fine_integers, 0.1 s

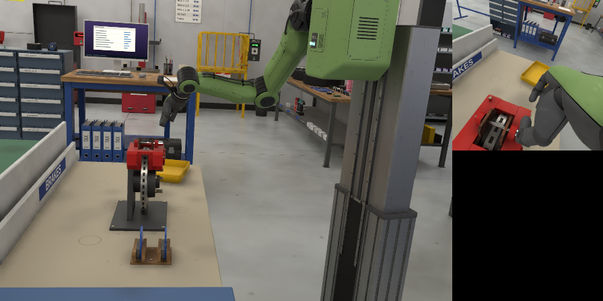R 452 -479 337, 35 -5 -93, -17 -98 -1, 16, tips 17 25 106, 17 69 107, 7 43 74, -10 40 66. Base. Camera 719 1110 679, -30 -92 -25, -95 29 6
45233,-47872,33684,30557,-2700,5676,1637,1676,2481,10608,1717,6892,10721,653,4344,7388,-992,4022,6572,0,0,0

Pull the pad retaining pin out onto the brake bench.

45464,-46251,33561,30885,-3107,5566,1660,1747,2488,10609,1717,6906,10727,654,4349,7385,-990,4022,6582,-3,0,4
